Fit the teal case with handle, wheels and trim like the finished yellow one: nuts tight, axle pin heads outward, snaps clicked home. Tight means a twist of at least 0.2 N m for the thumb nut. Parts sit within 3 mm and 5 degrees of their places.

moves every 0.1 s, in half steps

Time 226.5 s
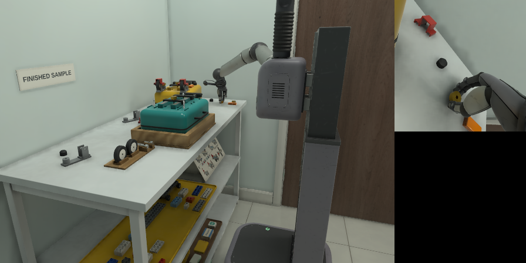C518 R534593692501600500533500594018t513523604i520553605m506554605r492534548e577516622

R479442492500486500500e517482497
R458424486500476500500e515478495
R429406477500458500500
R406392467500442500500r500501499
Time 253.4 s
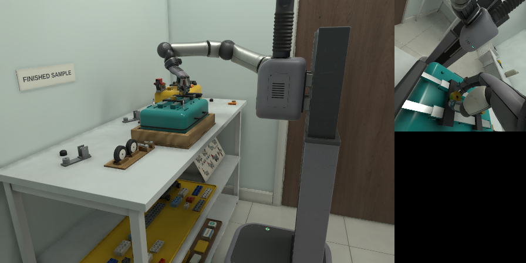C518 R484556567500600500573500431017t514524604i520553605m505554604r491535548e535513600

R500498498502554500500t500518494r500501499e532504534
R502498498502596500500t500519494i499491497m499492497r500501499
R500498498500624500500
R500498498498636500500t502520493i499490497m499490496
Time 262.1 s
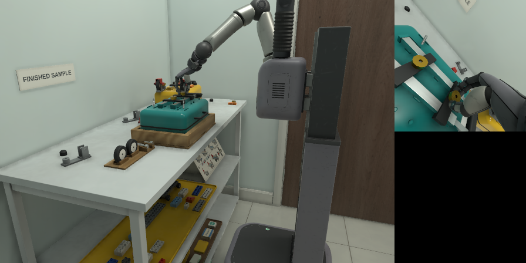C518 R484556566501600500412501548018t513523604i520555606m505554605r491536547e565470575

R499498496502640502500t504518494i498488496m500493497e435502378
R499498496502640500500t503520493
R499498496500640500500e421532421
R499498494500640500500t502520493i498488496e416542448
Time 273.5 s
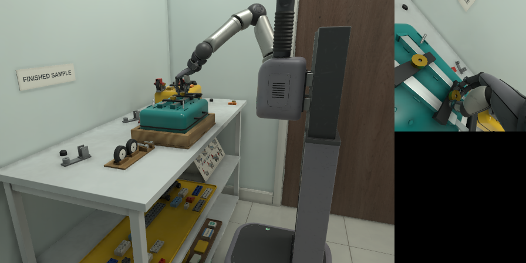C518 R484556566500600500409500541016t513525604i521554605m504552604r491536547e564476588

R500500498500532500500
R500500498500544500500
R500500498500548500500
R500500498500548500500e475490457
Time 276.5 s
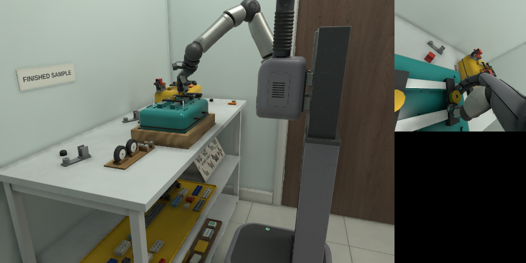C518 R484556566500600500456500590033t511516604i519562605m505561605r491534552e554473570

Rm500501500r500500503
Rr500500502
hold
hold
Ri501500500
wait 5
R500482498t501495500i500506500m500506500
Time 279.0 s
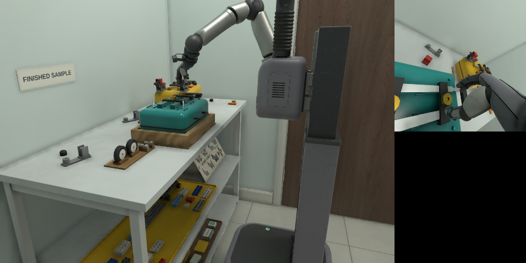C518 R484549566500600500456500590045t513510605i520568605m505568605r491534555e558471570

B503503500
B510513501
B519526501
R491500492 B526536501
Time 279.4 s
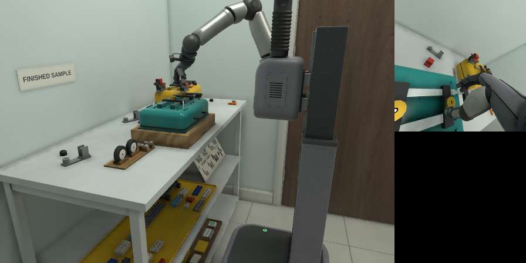C518 R481548565500600500456500590045t513510605i520568605m505568605r491534555e552471567

B528539501
B526535502
B518525501
B508511501
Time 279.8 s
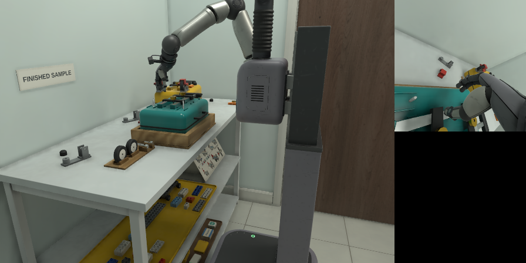C518 R462549551501600501455500589045t513510605i520568605m505568605r491534555e537471556

hold
hold
hold
hold
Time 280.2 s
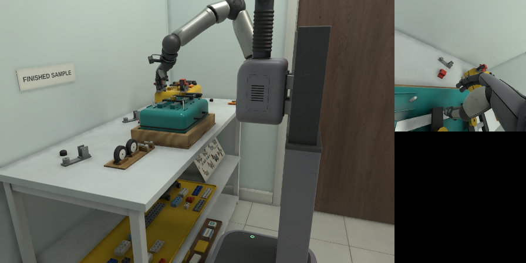C518 R463548552500600500455500589045t513510605i520568605m505568605r491534555e537471556

hold
hold
hold
R487508518500496500500
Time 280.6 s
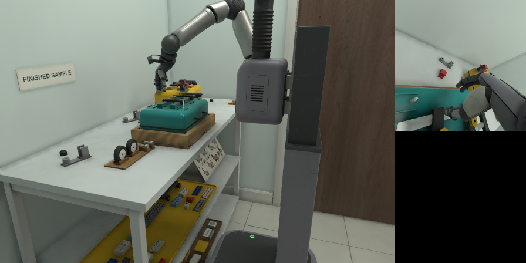C518 R462549552500600500455500589045t513510605i520568605m505568605r491534555e536471556

R469520537500494500500
R447536566500488500500
R431550587500486500500e453540546
R421556602500482500500
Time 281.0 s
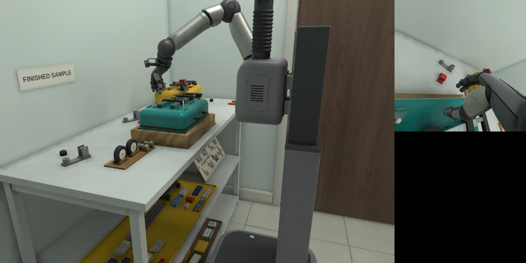C518 R455553560500600500450500587045t513510605i520568605m505568605r491534555e532475560

R415560609500482500500
R415560611500480502500
R415560611502480502500
R415560611502480502500e445584555
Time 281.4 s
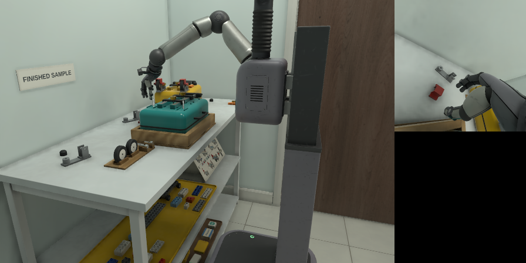C518 R441564578501600499441501581045t513510605i520568605m505568605r491534555e522485569

R415560609502482502500e446592553
R423554600500484502500
R431548589500486502500
R447536570502488502500
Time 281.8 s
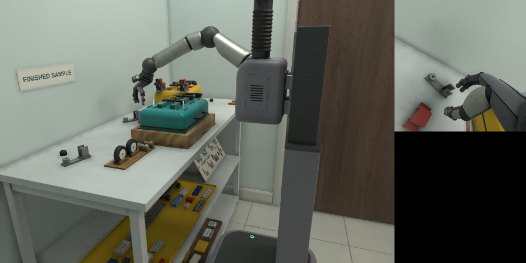C518 R429572594501600499434501575045t513510605i520568605m505568605r491534555e514500577

R460528552502490502500
R476514530
R487506514
hold
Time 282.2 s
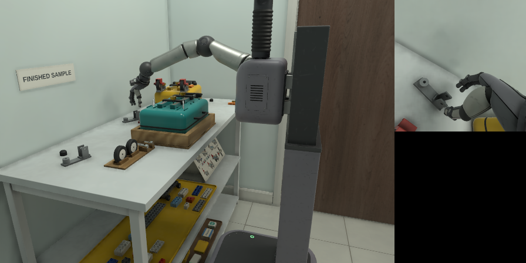C518 R422577602500600500431500572045t513510605i520568605m505568605r491534555e510508579

hold
hold
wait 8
R503496496
hold
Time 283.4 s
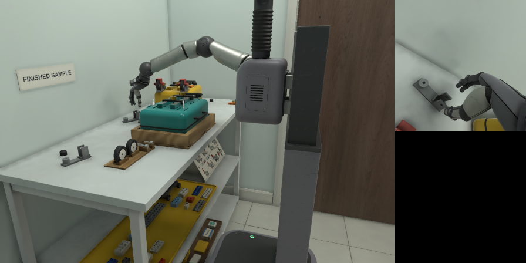C518 R422577603500600500430500572045t513510605i520568605m505568605r491534555e510508579

hold
hold
R500516498
R498536498500498500500
R498554498
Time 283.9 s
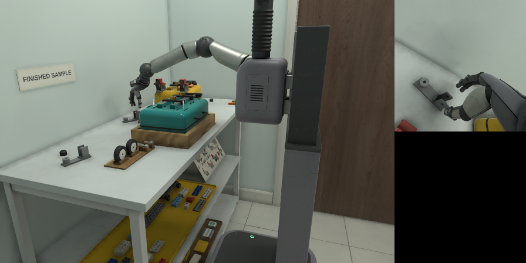C518 R422579603500600500430500572045t513510605i520568605m505568605r491534555e510509579

R498560498t500506500i500496500m500496500
R498554498i500495500m500495500
R500546498t500506500i500495500m500495500
R500530498t500505500i500495500m500495500
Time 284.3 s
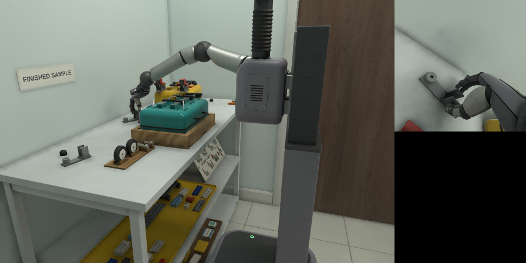C518 R422589603500600500430500571036t513515605i520564605m505564605r491534555e507514578

Rt500504500i500495500m500495500
Rt500504500i500495500m500495500
Rt500505500i500495500m500495500
Rt500505500i500495500m500495500
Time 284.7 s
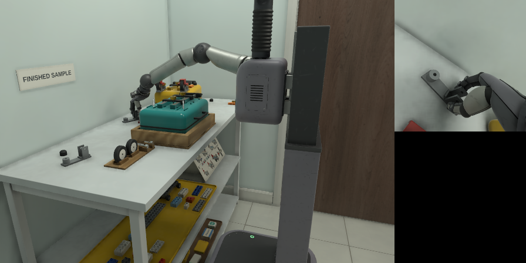C518 R422591603500600500430500571025t513520605i520558605m505558605r491534555e507515578

Rt500501500i500495500m500495500
Rt500505498i499499499m500499499
Rt501513496i499496498m500496498r500500499
R502490498t501520494i499494498m500494497r500500497
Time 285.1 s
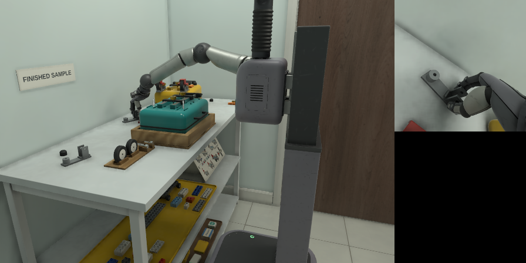C518 R422591603500600500430500571022t513522604i520556605m505557605r491534555e507515578

R503474496502498500500i499491498m500492497e509490508
R508456489502488500500r500500498
R514444476500476500500m499491497r500500498
R528432458500454500500t502517495r500500498
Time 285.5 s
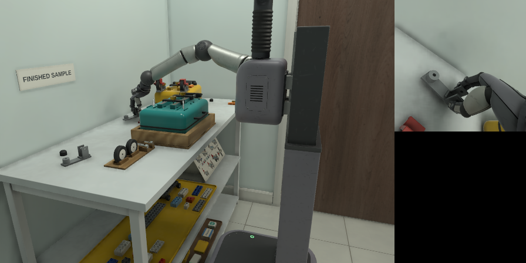C518 R422586601500600500426500567021t513523604i520556605m505556605r491534552e510511580

R542424434498430500500r500500498
R554418416498410500500
R562412405498398500500r500501498
R563410402500392500500e592498574
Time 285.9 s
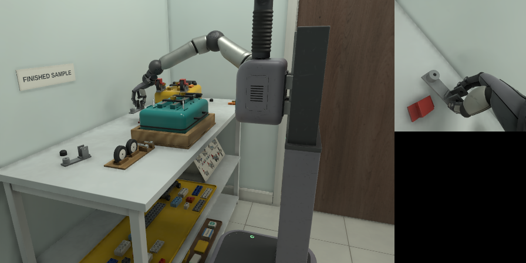C518 R430573590500600500404501528021t513523604i520556605m505556605r491534549e523502588

R563408400500392500500e579518567
R563410400500390500500m500492497r500501498
R565412400498390500500
R565420400498390500500
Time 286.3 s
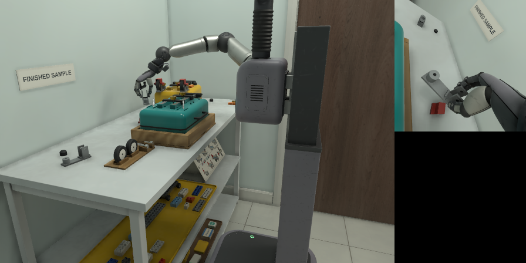C518 R439560575501600501403501475021t513523604i520556605m505556605r491535547e534505597

R564428402498390500500
R564438402498390498500
R565450400498390498500e469514490
R565464400498390498500e460514485
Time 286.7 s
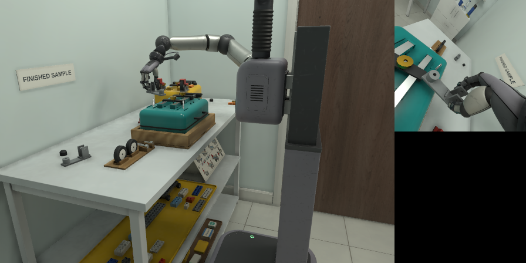C518 R451548558501600501442501419021t513523604i520556605m505556605r491536547e533507598

R565478400498390498500e453516479
R565490400498390498500
R565496400498390498500
R565500400498390498500
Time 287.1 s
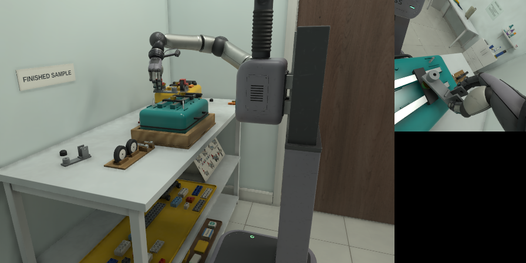C518 R462545541500600502501502400021t513523604i520556605m505556605r491536547e525509594

R563500400500392498500
R563502402500392498500
R564502402500392498500
R562504405500396500500e439504430
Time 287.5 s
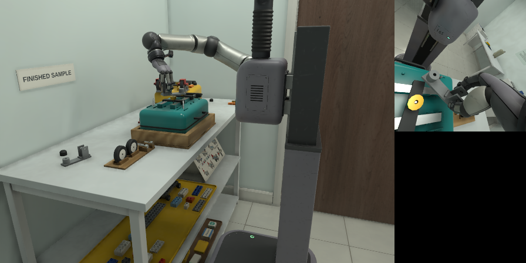C518 R472546525500600502559502420021t513523604i520556605m505556605r491536547e515508584

R559504411500404500500
R548510425500420500500
R537518444500438500500
R525518464500460500500
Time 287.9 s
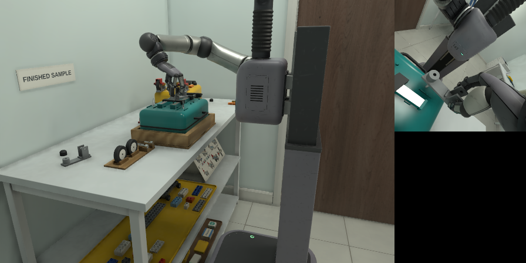C518 R480547512498600502590502457021t513523604i520556605m505556605r491536547e507509574

R514514480
hold
hold
hold
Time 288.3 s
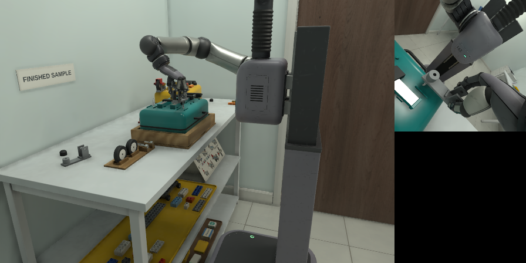C518 R482549510498600502594502466021t513523604i520556605m505556605r491536547e505509571

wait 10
R500500500t500517495r500501500
hold
hold
R498504498505498495500
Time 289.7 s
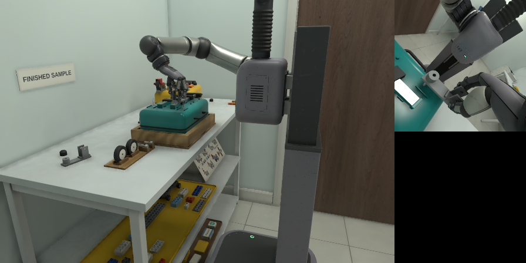C518 R482549510498600502594502466021t512523604i520556605m505556605r491537547e505509572

R495506495508498491500
R495506495
hold
R500502498
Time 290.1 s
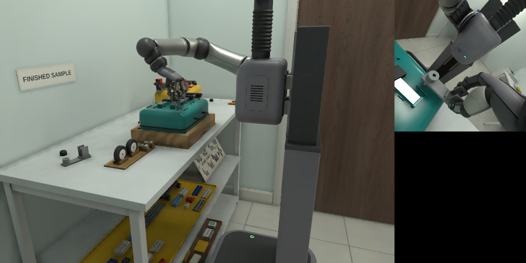C518 R481550510502600505594500466021t512523604i520556605m505556605r491537547e504510569

hold
R500504498
R500506498
R500508498
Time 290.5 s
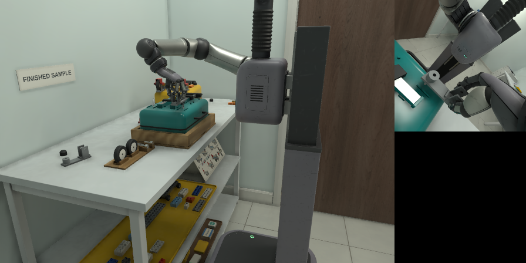C518 R481551510502600505594500466021t512523604i520556605m505556605r491537547e504510569

R502506500
R502504500t502517495
hold
hold
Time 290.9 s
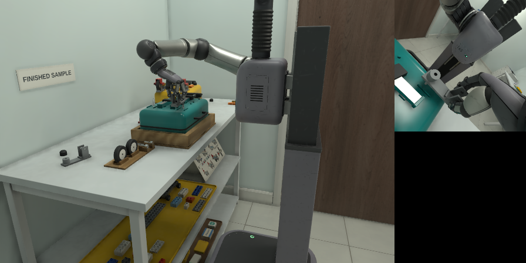C518 R481552510502600505594500466021t512523604i520556605m505556605r491537547e504511569

R500500498
hold
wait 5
R498498500
R498498498
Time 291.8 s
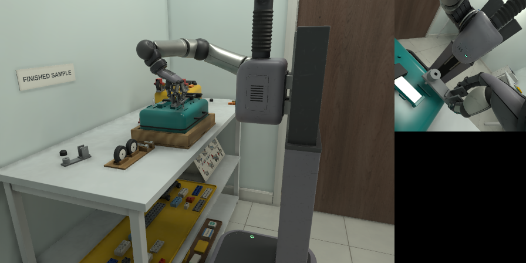C518 R481552510502600505594500466021t513523604i520556605m505556605r491537547e503511569

hold
R503500496
R505500497
hold
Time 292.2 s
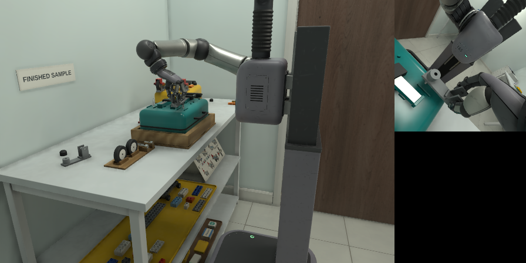C518 R481552510502600505594500466021t513523604i520556605m505556605r491537547e503511569

R504498499
R504498501
R502498502
hold
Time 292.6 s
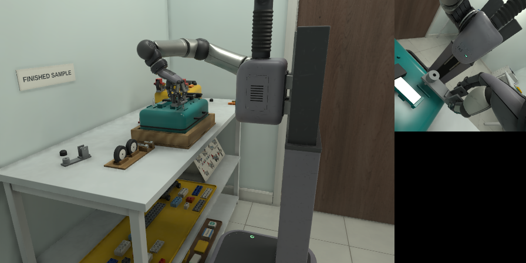C518 R481552510502600505594500466021t513523604i520556605m505556605r491537547e504511569

R498500502t503517495i498491497m500491496
hold
R498500498
hold
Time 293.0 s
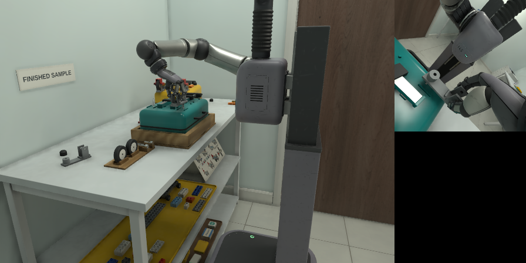C518 R481552510502600505594500466021t514522604i519556605m505555604r491537547e504511569

hold
R503498496
hold
hold
Rt500517495i500491497m500493497
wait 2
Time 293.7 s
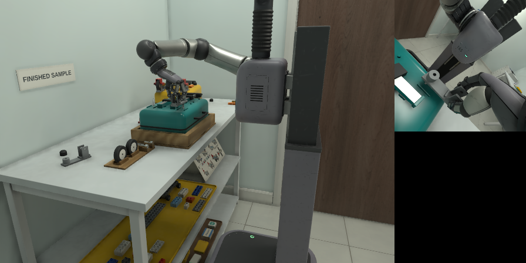C518 R481552510502600505594500466021t513522604i520556605m506556604r491537547e504511569

hold
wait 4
R502504500502500502500
R502508498501502504500
R502514498
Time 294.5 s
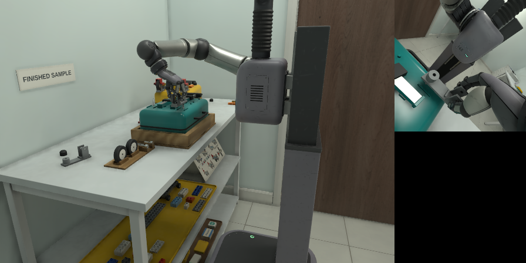C518 R481553510501600505594501466021t513522604i520556605m506556604r491537547e504511569

R502518500497502504500
R502520500
R502520500495500503500
R500516498
